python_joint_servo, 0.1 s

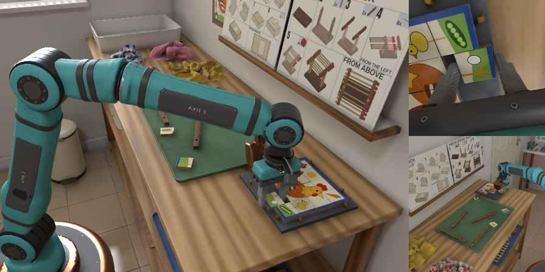R joints 45 17 86 0 77 -119, 605 -534 28, 0 0 -100, -96 27 0, 52. Camera 69 -945 646, 51 67 -55, 80 -61 0
arm.servo_j([0.777, 0.293, 1.508, 0.002, 1.337, -2.075])
arm.gripper.move(0.052)

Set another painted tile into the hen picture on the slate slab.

arm.servo_j([0.783, 0.277, 1.528, 0.024, 1.296, -2.086])
